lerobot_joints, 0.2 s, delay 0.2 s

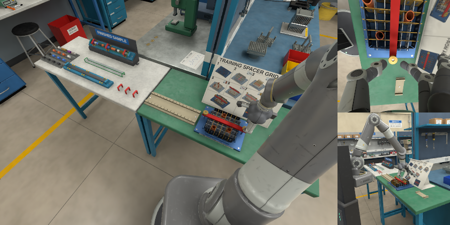R joints 35 21 9 124 -14 36 -8, 471 -207 120, 8 -3 -100, 92 -39 9, 35, tips 0 -30 176, 30 115 165, 0 28 178, -30 112 167. Torso joints 816. Base. Camera 13 163 816, 58 5 -81, 9 -100 0
{"j1.pos": 34.7, "j2.pos": 20.7, "j3.pos": 8.7, "j4.pos": 123.7, "j5.pos": -14.2, "j6.pos": 35.7, "j7.pos": -8.4, "grip.pos": 23, "thumb_x.pos": 0.0, "thumb_y.pos": -30.2, "thumb_z.pos": 175.7, "index_x.pos": 30.3, "index_y.pos": 115.3, "index_z.pos": 164.7, "middle_x.pos": 0.0, "middle_y.pos": 27.9, "middle_z.pos": 178.0, "ring_x.pos": -30.3, "ring_y.pos": 111.8, "ring_z.pos": 167.1, "t1.pos": 816.3, "forward.pos": 0.0, "left.pos": 0.0, "turn_left.pos": 0.0}

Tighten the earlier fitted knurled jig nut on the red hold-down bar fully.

{"j1.pos": 27.7, "j2.pos": 13.1, "j3.pos": 10.5, "j4.pos": 123.4, "j5.pos": -16.8, "j6.pos": 48.6, "j7.pos": -3.9, "grip.pos": 24, "thumb_x.pos": 0.0, "thumb_y.pos": -30.9, "thumb_z.pos": 175.5, "index_x.pos": 30.3, "index_y.pos": 123.3, "index_z.pos": 157.7, "middle_x.pos": 0.0, "middle_y.pos": 28.7, "middle_z.pos": 177.9, "ring_x.pos": -30.3, "ring_y.pos": 124.8, "ring_z.pos": 157.2, "t1.pos": 816.3, "forward.pos": 0.1, "left.pos": 0.0, "turn_left.pos": 0.0}
